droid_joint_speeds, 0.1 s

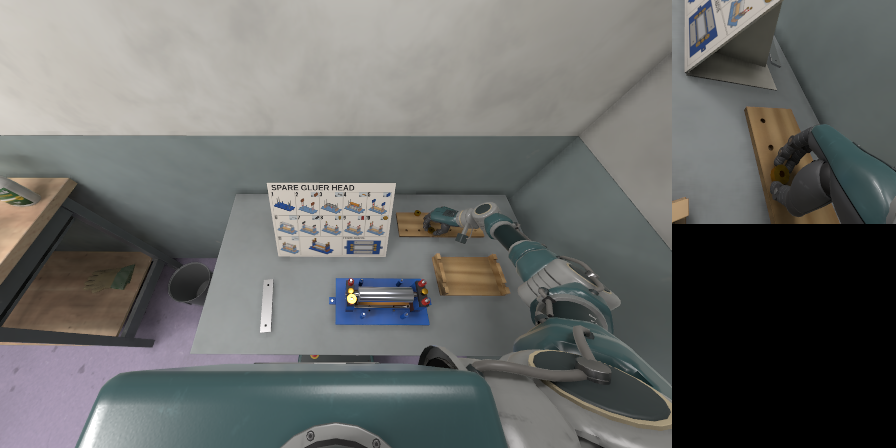R joints 34 46 -53 44 114 -44 -82, 541 -378 27, 0 0 -100, 71 71 0, 17, tips 15 31 124, 24 63 125, 6 63 124, -9 41 57, -21 41 52. Torso joints 890. Base. Head 0 60. Camera 121 -6 795, 50 0 -86, 0 -100 0

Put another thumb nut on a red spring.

[-0.02, 0.19, -0.04, 0.37, -0.08, -0.01, 0.22, 0.97, 0.001, -0.013, 0.010, 0.000, 0.000, 0.000, 0.000, 0.000, 0.000, 0.000, 0.000, 0.000, -0.003, 0.011, 0.003, 0.000, 0.000, 0.000, 0.00, 0.00, 0.00]
